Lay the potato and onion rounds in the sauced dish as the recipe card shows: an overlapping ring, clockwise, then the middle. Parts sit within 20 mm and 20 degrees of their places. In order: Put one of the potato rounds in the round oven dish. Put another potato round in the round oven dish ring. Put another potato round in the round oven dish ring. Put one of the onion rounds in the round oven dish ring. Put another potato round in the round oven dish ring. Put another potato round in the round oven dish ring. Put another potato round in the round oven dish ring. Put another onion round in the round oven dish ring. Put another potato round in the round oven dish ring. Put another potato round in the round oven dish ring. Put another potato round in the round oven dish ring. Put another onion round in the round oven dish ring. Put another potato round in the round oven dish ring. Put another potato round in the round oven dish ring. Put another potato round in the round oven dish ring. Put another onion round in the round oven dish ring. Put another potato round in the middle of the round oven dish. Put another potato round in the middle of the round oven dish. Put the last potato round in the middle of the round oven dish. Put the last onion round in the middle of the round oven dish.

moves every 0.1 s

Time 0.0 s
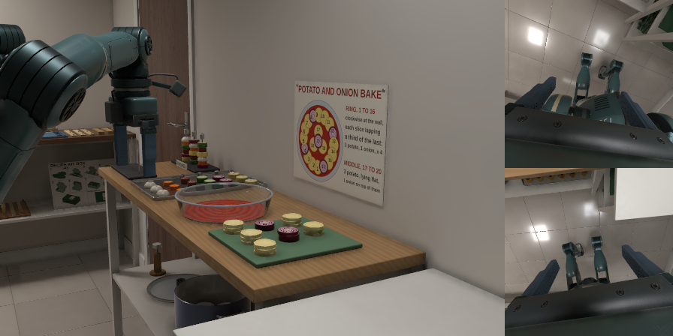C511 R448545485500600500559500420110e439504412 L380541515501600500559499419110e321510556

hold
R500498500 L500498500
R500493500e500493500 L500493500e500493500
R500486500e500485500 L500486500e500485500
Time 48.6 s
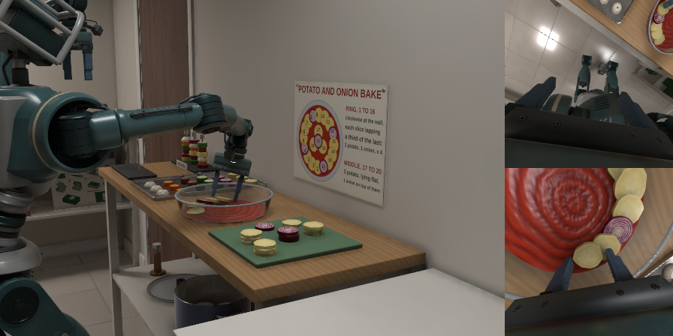C511 R477598644476597493403476492057e472528577 L374509639501600500571499430110e308478669

R503480499500500500509
R510470492500500499500e502482492
R518466483500501498500e505478485
R525471473500502497500
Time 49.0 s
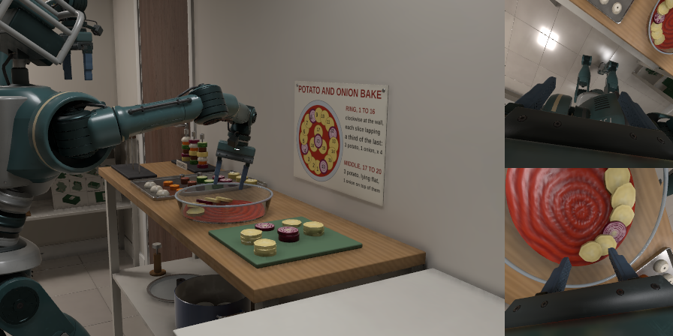C511 R481586641478597493403478492066e473521573 L374509639501600500571499430110e308477669

R528482465500502496500
R530491460501502495500
R530496459501503495500
R530499459501503495500
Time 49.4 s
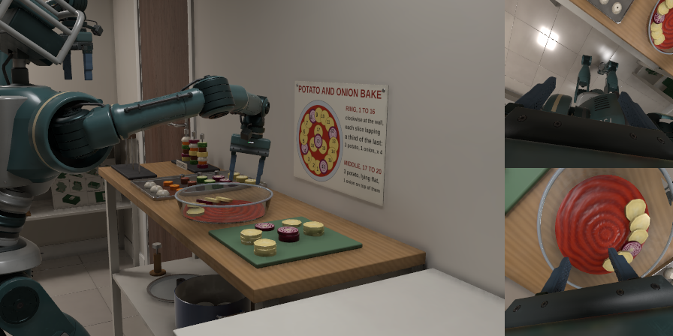C511 R494581624485599496401485496066e479517556 L374509639501600500571499430110e308477669

R531501459500503495500
R530503459500502495500e503499466
R530506459501502495500e502501466
R529509459501503495500e501503467
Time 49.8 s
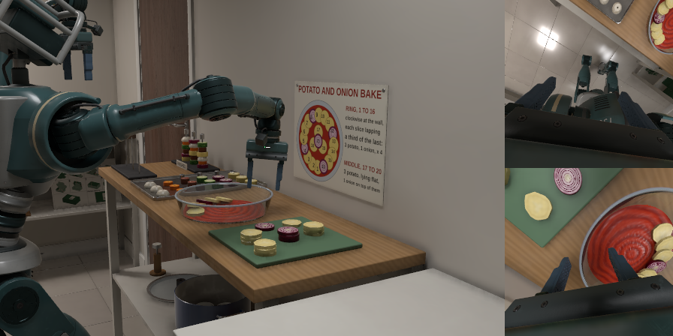C511 R508582606492600498400492499066e481517540 L374509639501600500571499430110e308477669

R529511460501503495500
R528514461501502496500
R527515463501502496500
R521513471
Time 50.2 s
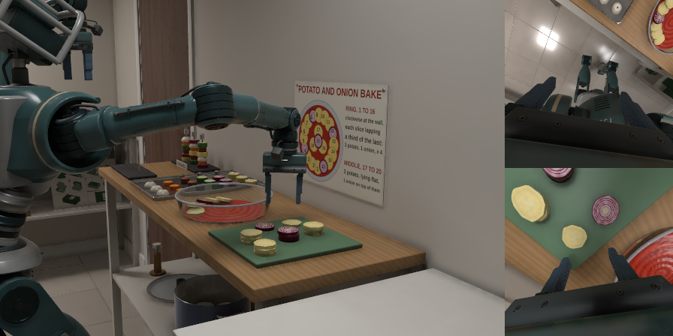C511 R521588589499600500400499503066e480520527 L374509639501600500571499430110e308477669

R514509481
R507505491
hold
hold
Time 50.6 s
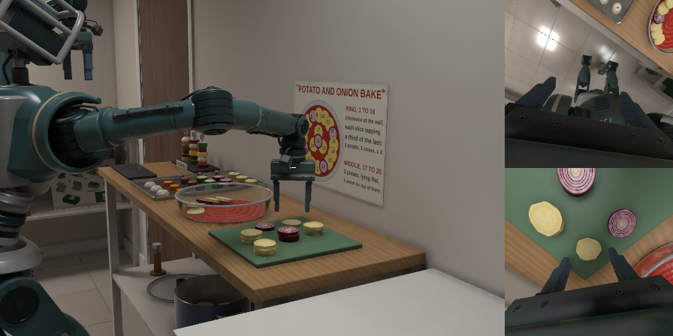C511 R525590584500600500400500504066e480522525 L374509639501600500571499430110e308477669

R500506500
R500513500500500499500e501508499
R501516500e501510499
R501515500
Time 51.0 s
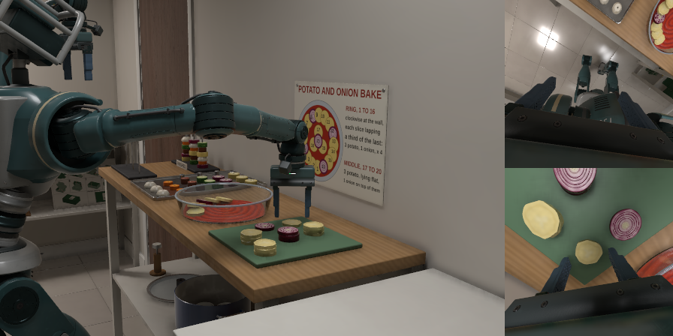C511 R525595584500600500400500504066e481525525 L374509639501600500571499430110e308477669

R500511500
R500508500
hold
hold
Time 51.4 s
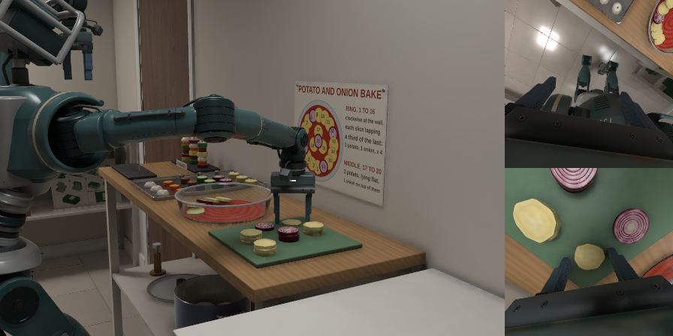C511 R525599584501600500400501504066e481526525 L374509639501600500571499430110e308477669

R500500500500500500479
hold
hold
hold
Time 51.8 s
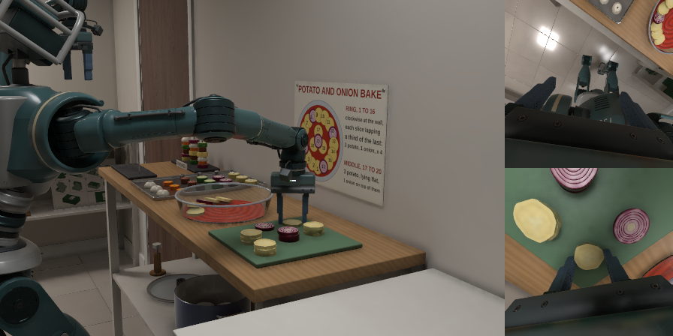C511 R525599584501600500400501504049e481526525 L374509639501600500571499430110e308477669

hold
hold
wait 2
R499490501
R498480503
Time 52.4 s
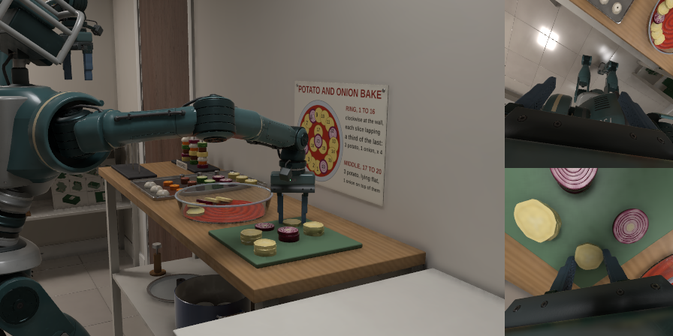C511 R525597584500600500400500504047e481526525 L374509639501600500571499430110e308477669

R492472514500501501500
R484470525500502503500
R478477536500503504500
R474488542500505505500
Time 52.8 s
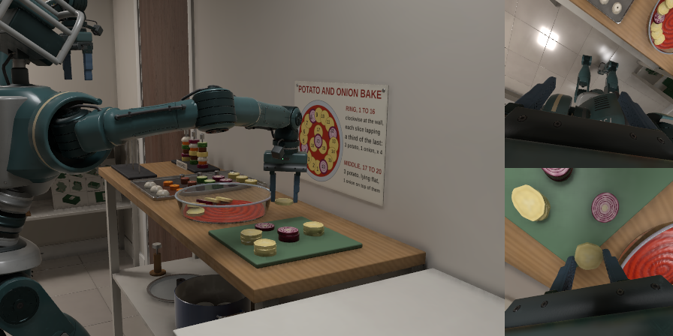C511 R519586594497600500400497507047e481521531 L374509639501600500571499430110e308477669

R473494544500505506500e501494533
R473496544501505506500e500495534
R472498545501505506500e498497534
R472498545500505506500
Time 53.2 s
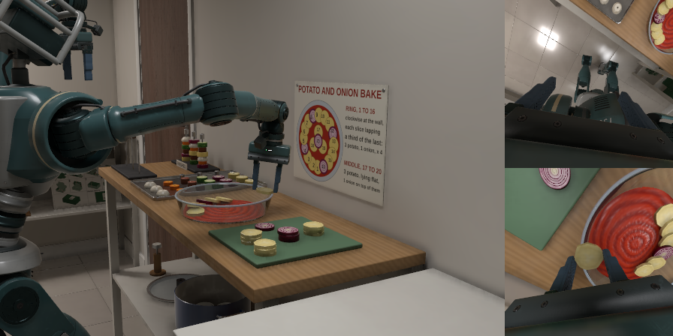C511 R506584614488599501402488514047e481519546 L374509639501600500571499430110e308477669

R473498544500504506500
R472499544500504506500
R472499544500504506500
R474498542501504505500
